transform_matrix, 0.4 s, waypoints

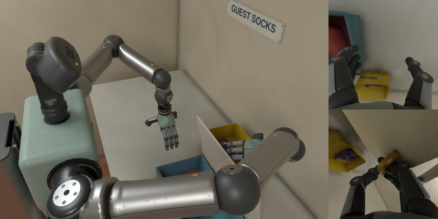R 608 -58 301, -33 72 -61, -88 0 47, 2, tips 0 -11 145, 23 -3 143, 0 8 146, -23 7 146. L 468 255 158, 6 -1 -100, 0 100 -1, 109, tips 0 64 145, 23 -63 146, 0 -63 146, -23 -63 146. Base. Camera 135 -660 1017, 27 77 -58, 94 -33 -1
right matrix: -0.333 -0.884 -0.327 0.608 -0.694 -0.004 0.720 -0.058 -0.638 0.467 -0.613 0.301; gripper: 0.002; thumb: 0.000 -0.011 0.145; index: 0.023 -0.003 0.143; middle: 0.000 0.008 0.146; ring: -0.023 0.007 0.146
left matrix: -0.998 -0.001 0.056 0.468 -0.002 1.000 -0.011 0.255 -0.056 -0.011 -0.998 0.158; gripper: 0.109; thumb: 0.000 0.064 0.145; index: 0.023 -0.063 0.146; middle: 0.000 -0.063 0.146; ring: -0.023 -0.063 0.146
base: 0.000 0.000 0.000

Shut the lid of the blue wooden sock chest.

right matrix: -0.330 -0.886 -0.325 0.608 -0.697 -0.003 0.717 -0.058 -0.636 0.463 -0.617 0.304; gripper: 0.000; thumb: 0.000 0.004 0.136; middle: 0.000 0.007 0.146; ring: -0.023 0.006 0.147
left matrix: -0.998 0.002 0.055 0.467 0.002 1.000 -0.004 0.281 -0.055 -0.004 -0.998 0.163; gripper: 0.110; thumb: 0.000 0.065 0.145; middle: 0.000 -0.063 0.147; ring: -0.023 -0.062 0.147
